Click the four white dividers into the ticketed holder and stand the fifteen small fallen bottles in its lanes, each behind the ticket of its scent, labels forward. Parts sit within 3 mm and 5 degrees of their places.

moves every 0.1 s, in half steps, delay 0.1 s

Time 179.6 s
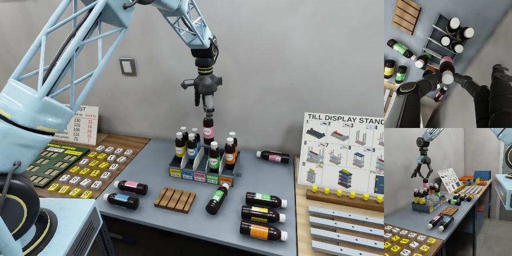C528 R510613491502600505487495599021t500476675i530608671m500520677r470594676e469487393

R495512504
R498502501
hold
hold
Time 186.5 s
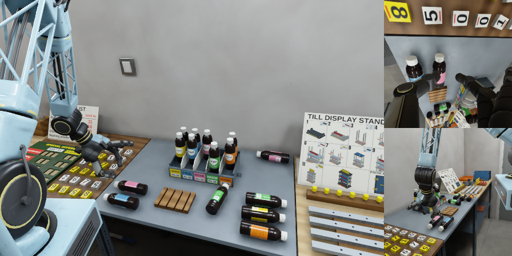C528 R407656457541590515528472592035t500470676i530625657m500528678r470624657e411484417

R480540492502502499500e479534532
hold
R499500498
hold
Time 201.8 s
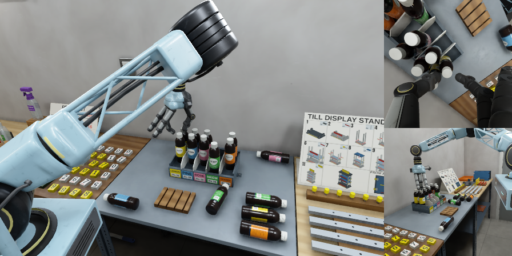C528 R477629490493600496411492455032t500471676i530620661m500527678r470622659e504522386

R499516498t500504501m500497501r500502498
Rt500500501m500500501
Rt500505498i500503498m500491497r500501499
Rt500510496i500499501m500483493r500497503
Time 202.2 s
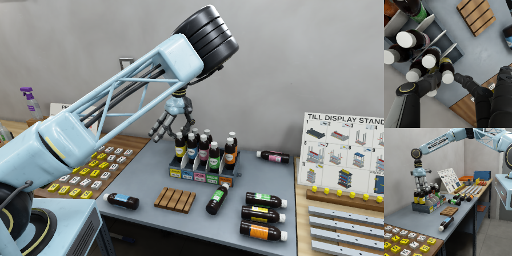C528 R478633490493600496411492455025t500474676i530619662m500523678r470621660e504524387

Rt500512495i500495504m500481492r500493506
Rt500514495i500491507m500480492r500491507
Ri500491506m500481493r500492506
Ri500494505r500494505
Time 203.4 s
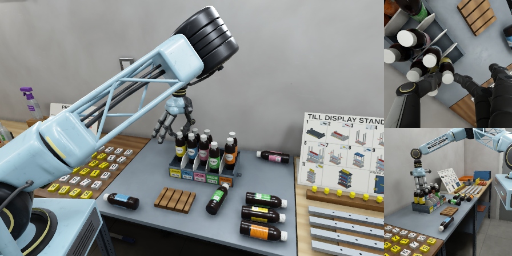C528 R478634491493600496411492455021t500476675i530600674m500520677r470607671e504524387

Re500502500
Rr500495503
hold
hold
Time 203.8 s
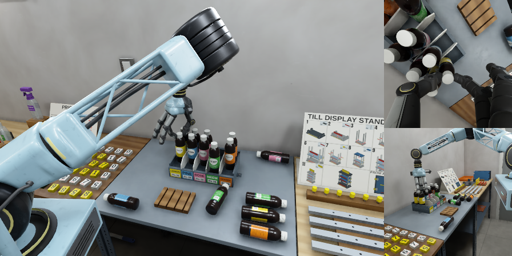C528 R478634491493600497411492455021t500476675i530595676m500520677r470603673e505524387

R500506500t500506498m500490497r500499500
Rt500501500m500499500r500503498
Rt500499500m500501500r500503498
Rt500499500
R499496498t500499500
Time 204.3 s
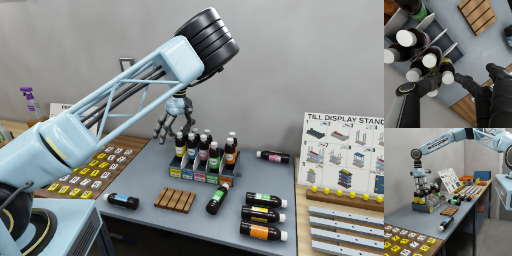C528 R478634491493600496411492455024t500475675i530595676m500522677r470602673e505525387

R501480497
R514460485499504498500t500497500m500503500
R531446468499510498500t500496500e505466458
R556450443496528499500i500506497m500504500r500504498e512462437
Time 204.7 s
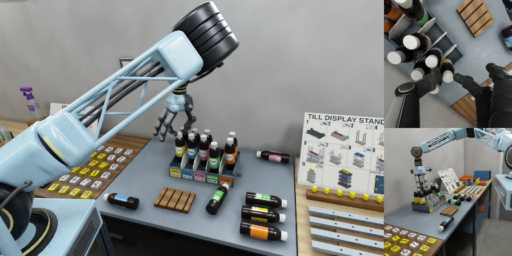C528 R480629489494600496410493457027t500473675i530595676m500523677r470602673e504522385

R576464425494548500500i500517491m500503500r500513492e511460428
R588480417492558501500i500520489m500503500r500516489e509464427
R587490415490560501500t500499501i500519488m500502501r500513490e508470430
R588498413488562502500i500514490r500510492e509478434
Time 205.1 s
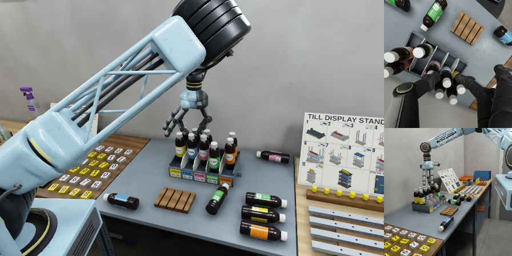C528 R496622473492600495401491491033t500470675i530612667m500527677r470615665e506513370

R588504413489562504500i500509492r500507494e510484437
R589508415491562503500i500506495r500505496e510490437
R589512415491562503500e511494439
R588518413491562505500e513500440
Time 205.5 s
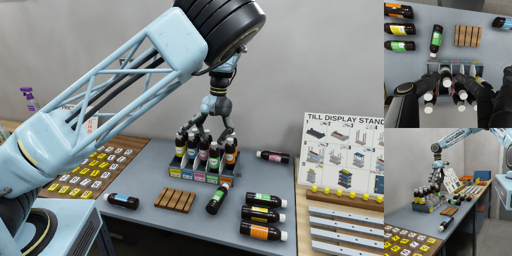C528 R515623454486599493408490538035t500469676i530624658m500528678r470624658e508509356

R588520413492560507500e513504440
R588524413494560508500e515512440
R587528415494562508500e513514440
R585532414494562508500e516520442
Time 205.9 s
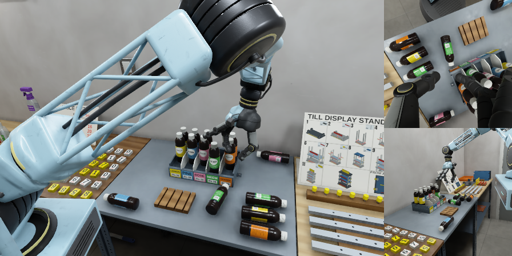C528 R534628435477597496435488575035t500469676i530625657m500528678r470624657e511510342

R585536414496560508500e516524442
R583544416496560508500e516530442
R582548417499560509500
R578556420501560508500
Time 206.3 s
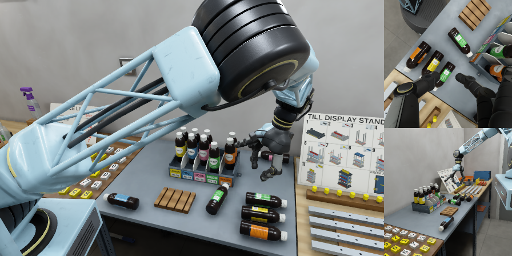C528 R552636417471596505477487596035t500469676i530625657m500528678r470624657e515516330

R573564422501560508500
R563578432501556508500
R553586444502548506500e521560457
R535580465503530501500
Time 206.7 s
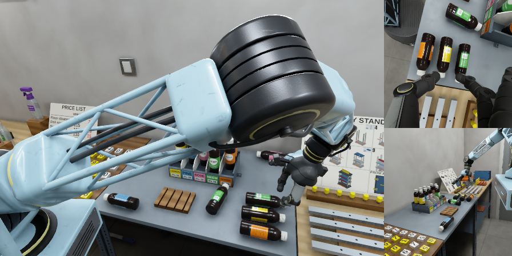C528 R568651402469593519520487597035t500469676i530625657m500528678r470624657e519525319

R517564482502512499500
R503536497
R498512501499500498500
hold
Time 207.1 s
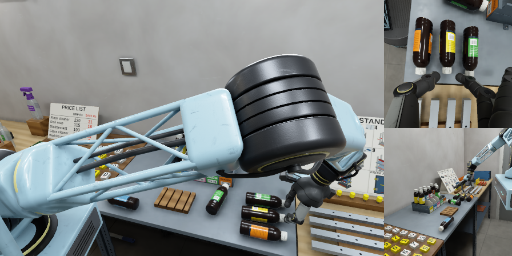C528 R571663398471593523530486594035t500469676i530625657m500528678r470624657e522535315

R498498501
hold
hold
R495518504
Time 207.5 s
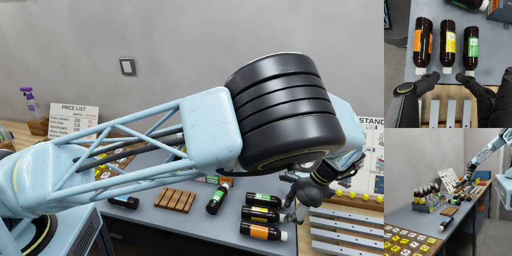C528 R571663398471593523530486594035t500469676i530625657m500528678r470624657e522534315

R488536508t500502500m500498500
R485544512500498500500t500503499m500495499r500499501
R486538509t500502500m500498500r500500499
R491526505t500504500m500496500
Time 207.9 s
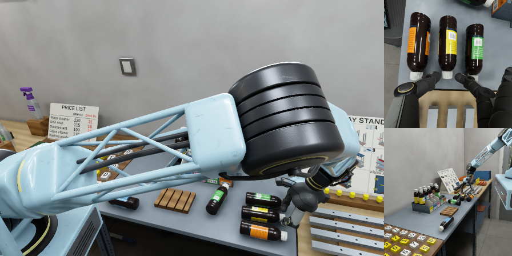C528 R569670400471593522529486595031t500471676i530625657m500525678r470624658e523537317

R496512501t500505500m500496500r500501499
Rt500505500m500495500
Rt500501500m500498500
Rt500503499i500498501m500494498r500497503
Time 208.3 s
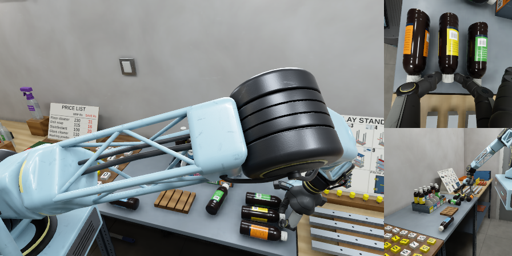C528 R568672400471593523529486595024t500475676i530625657m500522678r470625656e524539317

Rt500506498i500494505m500490496r500493506
Rt500507497i500493506m500489496r500493506
Rt500508497i500492506m500489496r500492506
Ri500492506r500492506
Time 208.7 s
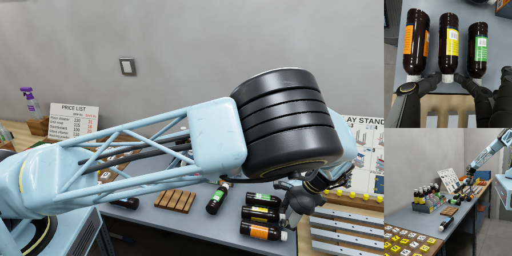C528 R568672400471593523529486595022t500476675i530619662m500521677r470619662e524539317

R498492501i500492506r500492506
R494482502t500507498i500492505r500492505
R489464504499498498500i500492505r500492505
R483448506499496496500i500492505r500492505e485456494
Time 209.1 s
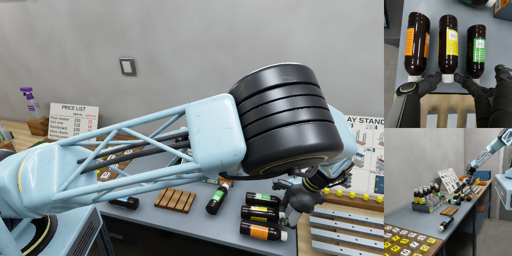C528 R567670401471593522529486595022t500476675i530609669m500521677r470609669e523538317

R474430509496496495500i500492505r500492505e477438495
R463422510496496495500i500493504r500492504
R450422513496496493500
R440428516495496491500
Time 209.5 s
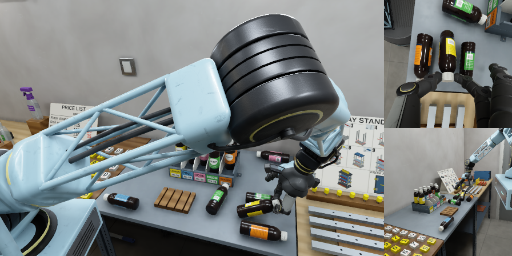C528 R561655403475595519525487596022t500476675i530600674m500521677r470599674e518525317

R433440521494496494500i500498501r500496502
R429454522495498498500
R431470520496498499500e472454516
R434478518496498499500e476464517
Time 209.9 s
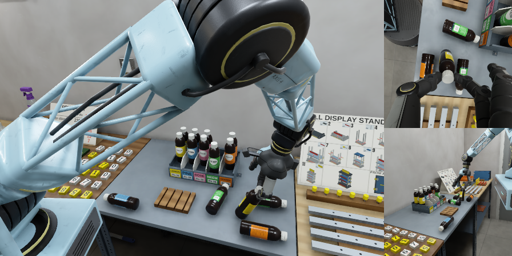C528 R546644407479597515523490597022t500476675i530598675m500521677r470595676e510507321

R443484518494498496500
R454484514494500489500
R463484509494500481500
R475482507493500475500
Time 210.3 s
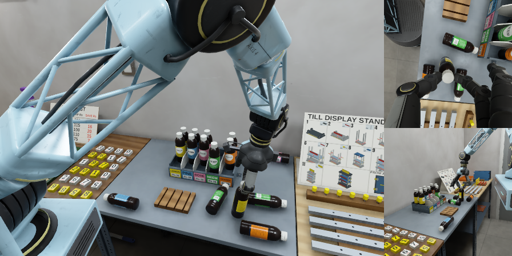C528 R535641410485598511522492597022t500476675i530598675m500521677r470594677e503498326

R485484505494500477500
R492486503496500482500
R497492499497498491500
hold
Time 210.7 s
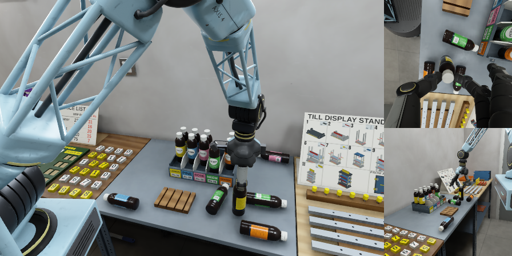C528 R532638411501600508520492598022t500476675i530598675m500521677r470594677e493486336

R500498500500500500500
hold
R498496501t500509497m500487495r500501499
R494490506500506500500t500513496m500480493
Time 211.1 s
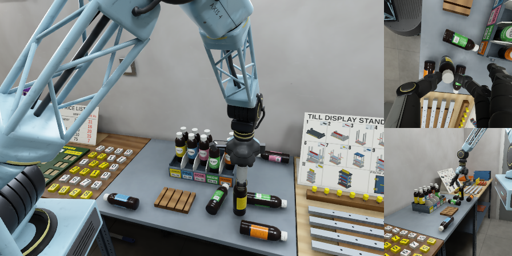C528 R532638411501600507520493598022t500476675i530598675m500521677r470594677e492485336

R486480513500516500500t500514495m500479492
R467464528500532500500
R454452543500548500500e447456543
R439450557500562500500i500499500r500499500e437454557
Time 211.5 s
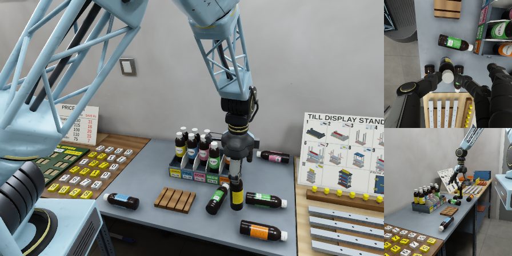C528 R528633415502600507537492593020t500476675i530598675m500520677r470595676e487481340

R435456563499572503500e432458566
R433464563501574502500e432466568
R437470562501574502500i500498501e437472564
R438476559500572500500e442478560
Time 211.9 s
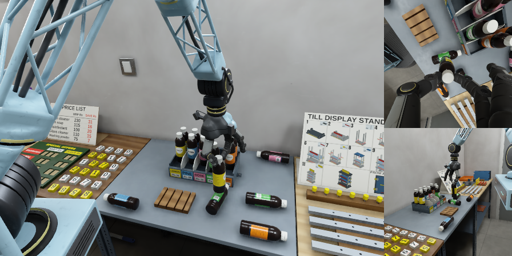C528 R514624428505600506579493561020t500476675i530597676m500520677r470594676e473472353

R440480561500570500500
R440482561503568501500
R440482561503568501500
R440486561500568500500
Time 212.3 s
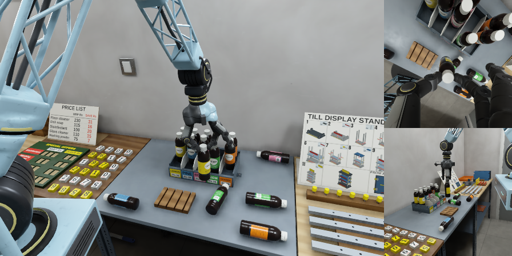C528 R501620441506600504599493513020t500476675i530595677m500520677r470594676e461468366

R441488562500568500500
R441490562502568499500e455500549
R442490564502568499500e458504550
R439492569501570497500e457508555
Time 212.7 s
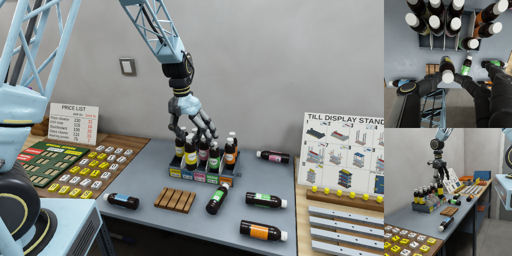C528 R488618454507600501593494463020t500476675i530595677m500520677r470594676e450467377

R441494575501568497500
R442496573502562499500
R451498567502552499500
R467498551502534499500
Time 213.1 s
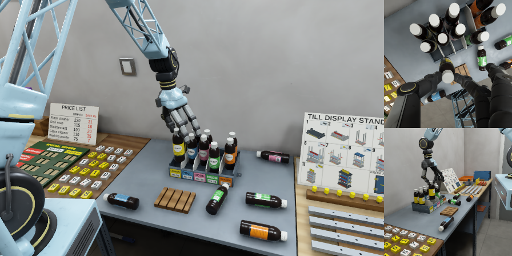C528 R475617470508600498564494424020t500476675i530595677m500520677r470594676e442470389

R481498532502518499500
R493498511500508500500
R497498503500502500500
hold
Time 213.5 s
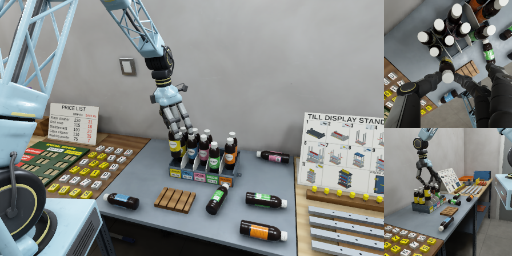C528 R472617476508600497554493416020t500476675i530595677m500520677r470594676e438472395

hold
R503508501
R503520508499500503500
R505530513498500505500
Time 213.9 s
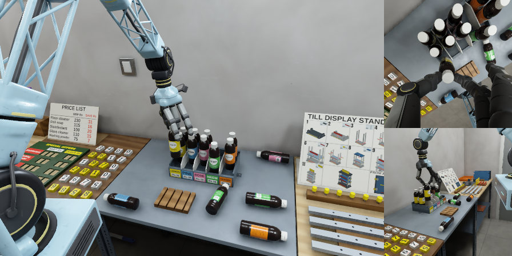C528 R472618476508600497554494416020t500476675i530595677m500520677r470594676e438472396

R507536514497498503500
R505538513
R501540510e519524523
R502538506e517522518
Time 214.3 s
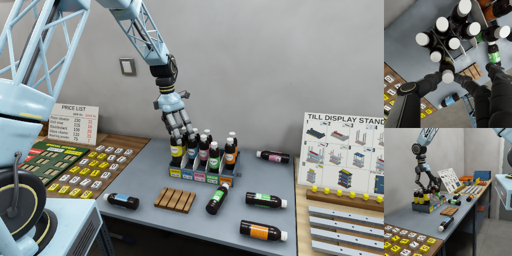C528 R473626479506600495555493417020t500476675i530595677m500520677r470594676e442478402

R502536499e510518518
R500522500e504510511
R498506501e501502504
Re499500498
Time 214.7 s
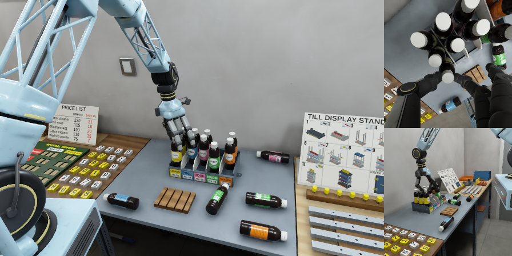C528 R473633480506600496555493417020t500476675i530595677m500520677r470594676e444482405

hold
hold
hold
R499500498502502499500
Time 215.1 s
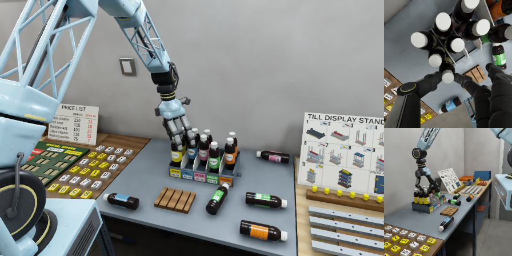C528 R473633480506600496555493417020t500476675i530595677m500520677r470594676e444482405

hold
R499500498
R499500498
R499502498
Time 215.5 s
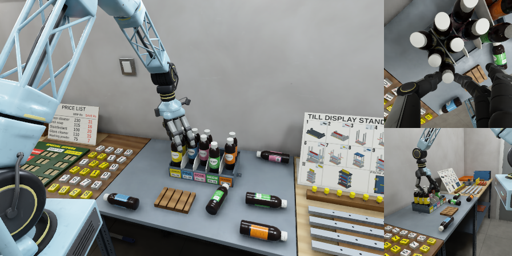C528 R473633479506600496554494416020t500476675i530595677m500520677r470594676e444481405

R499504498
R500506500
R500504500
hold
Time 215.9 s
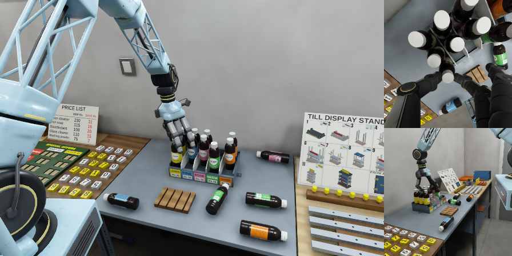C528 R473634479506600496554494416020t500476675i530595677m500520677r470594676e444482405

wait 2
R500504500t500507498m500490497
R500506500t500499500m500499500
Rm500501500
R502504499t500499500
R500492500t500499500m500501500
R504476499i500502499r500502499
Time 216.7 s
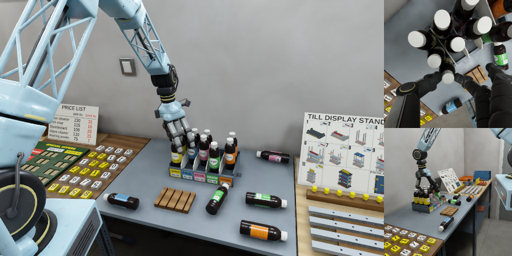C528 R473635479506600497554494416024t500475675i530595677m500522678r470594676e444482406

R522456501t500496500i500504498m500504500r500504498
R550444504t500494500i500514492m500506500r500513493
R585450509t500495500i500517490m500505500r500516491
R616464511t500498500i500519488r500520488
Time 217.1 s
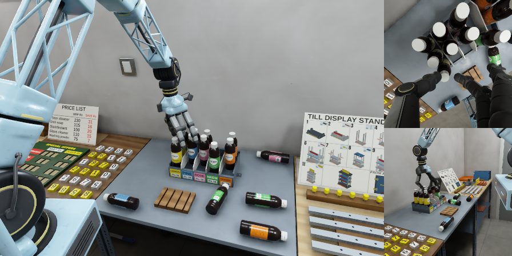C528 R478626480506600497554494416030t500472676i530599674m500526678r470599674e445479402

R629482513i500517488e563530499
R633496512i500512491r500509494e569540504
R633506512i500507494r500508494e568548508
R631512512502504499500e565554511
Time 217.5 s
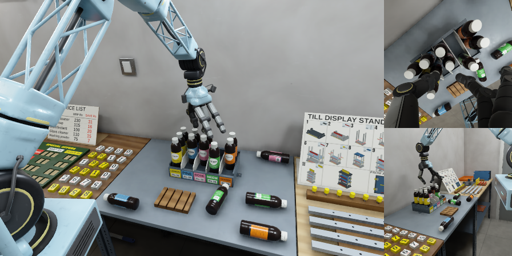C528 R504621482506600496554494416035t500469676i530621660m500528678r470618662e457485401

R631520512506514498500i500502498r500505496e565556510
R630526510512526498500e563556506
R628530509518540496500e560554503
R625536508521552495500
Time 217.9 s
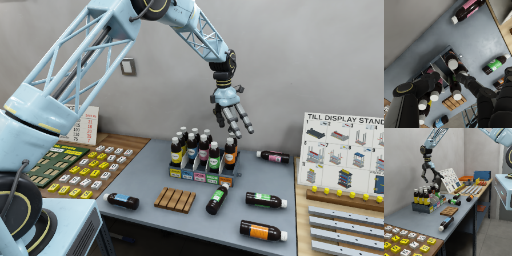C528 R533625485505600499545497411035t500469676i530624657m500528678r470625657e471498404

R622544509523558494500
R620550510523560492500
R613560510521560488500
R606570508520560485500
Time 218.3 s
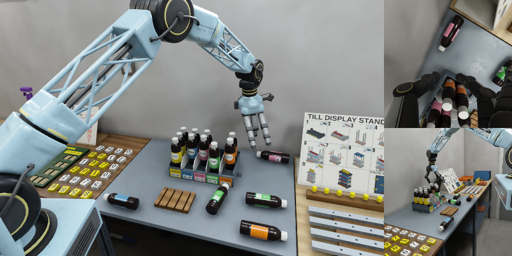C528 R559634487510599511507510401035t500469676i530624657m500528678r470625657e482511406

R594586508519558483500e520574533
R579594509516552484500
R551590506511534488500
R523572505506518492500
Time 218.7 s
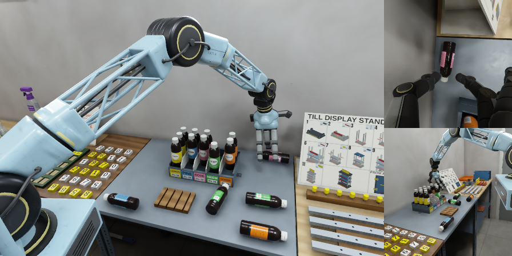C528 R581652488524596516468523408035t500469676i530624657m500528678r470625657e488528412

R507540502
hold
hold
hold
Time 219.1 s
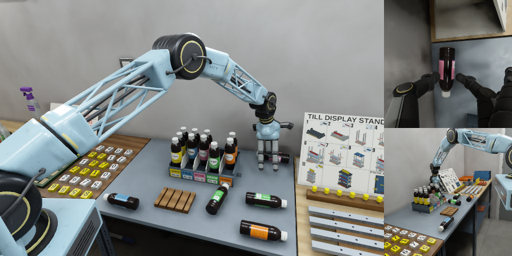C528 R584661489529594516461527412035t500469676i530624657m500528678r470625657e488536416

R498502501
hold
hold
R498500501
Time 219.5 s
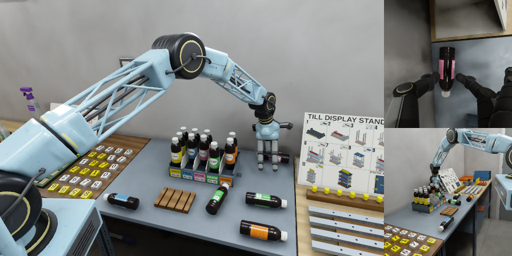C528 R584662489529594516461527412035t500469676i530624657m500528678r470625657e488535416

hold
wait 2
R503514503
R506530506
R509538508
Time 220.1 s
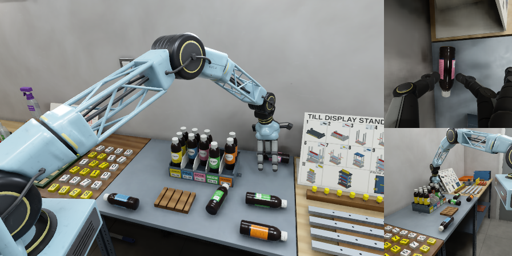C528 R584663490529594516461527412035t500469676i530624657m500528678r470625657e488537416

R508532504
R499518484
R490508463
R484508453
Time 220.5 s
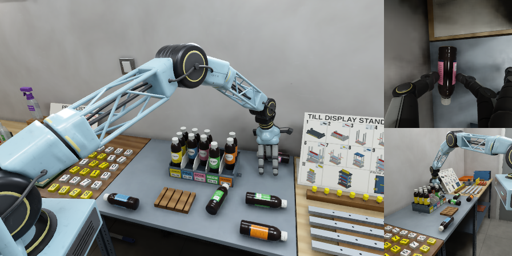C528 R585668490529594516462527412037t500468676i530624657m500528678r470625657e489541417

R483508451
R483506451t500503500
R484506455t500504500e506470479
R490506470
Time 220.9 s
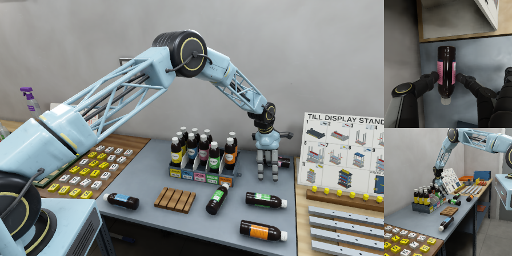C528 R582668481530594517462528412038t500467676i530624657m500528678r470625657e489533413

hold
R497508497t500504500
Rt500505500
R497502497
